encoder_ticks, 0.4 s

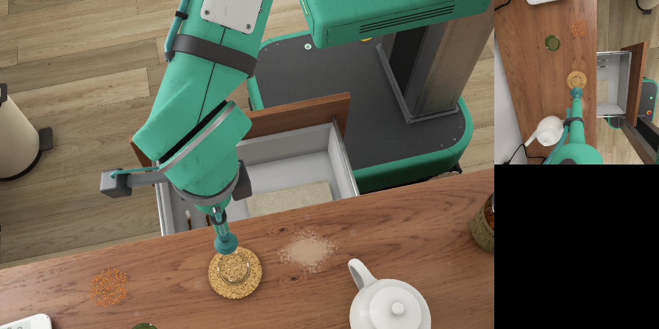R joints -57 32 16 67 -22 76 30, 413 540 340, 0 0 -100, 9 -100 0, 40. Torso joints 446. Camera 393 800 1074, -4 -45 -89, -97 22 -7
1402,2417,2229,2808,1802,2917,2393,40,446

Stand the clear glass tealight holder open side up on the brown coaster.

1402,2418,2225,2806,1799,2925,2390,40,446
